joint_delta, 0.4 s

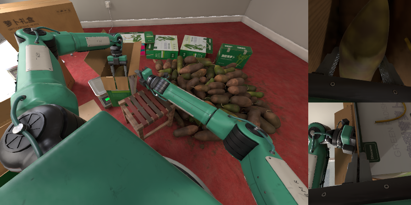R joints 66 -22 -91 60 -148 5 116, 506 483 406, 18 97 -14, 14 -16 -98, 2. L joints 102 74 -122 72 -69 88 32, 491 639 323, -25 -21 -95, 63 -78 1, 70. Torso joints 50. Camera 109 47 839, 50 40 -77, 62 -78 0

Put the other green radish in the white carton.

R498501502500499496500498 L378457498447542398460490
